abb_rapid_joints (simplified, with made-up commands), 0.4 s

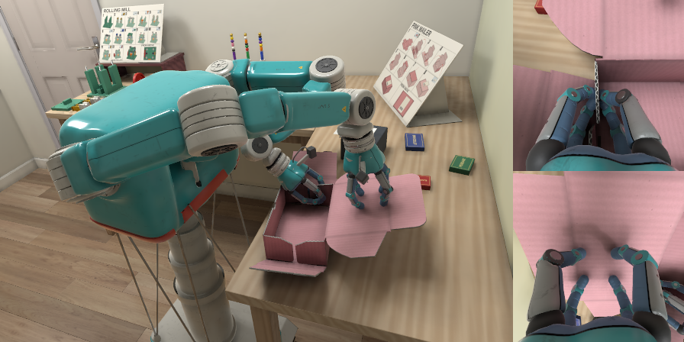R joints 116 20 -102 67 114 -67 -82, 541 22 113, 21 4 -98, -82 55 -16, 51, tips 0 -32 123, 32 0 123, 0 32 123, -31 0 123. L joints 92 30 -94 130 44 -105 -94, 403 94 30, 72 15 -68, 61 -62 50, 0, tips 0 6 122, 9 0 122, 0 -8 122, -7 0 123. Torso joints 380. Base. Camera 647 -653 609, -42 74 -52, 90 43 -11
T_ROB_R: MoveAbsJ [116.1,20.0,-102.3,67.0,113.6,-66.6,-82.5], v10, fine, tool0;
T_ROB_R: g_MoveTo 50.5;
T_ROB_R: Set_thumb [0.0,-32.2,123.1];
T_ROB_R: Set_index [32.1,0.0,123.3];
T_ROB_R: Set_middle [0.0,31.7,123.1];
T_ROB_R: Set_ring [-31.0,0.0,123.1];
T_ROB_L: MoveAbsJ [91.8,29.8,-94.3,130.1,43.6,-104.7,-93.9], v10, fine, tool0;
T_ROB_L: g_MoveTo 0.5;
T_ROB_L: Set_thumb [0.0,5.9,121.6];
T_ROB_L: Set_index [9.0,0.0,121.7];
T_ROB_L: Set_middle [0.0,-8.0,121.9];
T_ROB_L: Set_ring [-6.6,0.0,122.7];
Set_torso [380.4];
Set_base [0.0,0.0,0.0];

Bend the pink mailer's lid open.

T_ROB_R: MoveAbsJ [111.2,16.2,-102.6,60.6,112.6,-66.4,-85.6], v150, fine, tool0;
T_ROB_R: g_MoveTo 50.3;
T_ROB_R: Set_thumb [0.0,-32.2,123.3];
T_ROB_R: Set_index [32.4,0.0,123.2];
T_ROB_R: Set_middle [0.0,31.4,123.1];
T_ROB_R: Set_ring [-31.7,0.0,123.3];
T_ROB_L: MoveAbsJ [90.6,29.2,-96.6,129.6,41.5,-103.6,-93.6], v30, fine, tool0;
T_ROB_L: g_MoveTo 0.0;
T_ROB_L: Set_thumb [0.0,-15.4,106.2];
T_ROB_L: Set_index [-20.8,0.0,97.8];
T_ROB_L: Set_middle [0.0,21.0,97.0];
T_ROB_L: Set_ring [24.2,0.0,95.9];
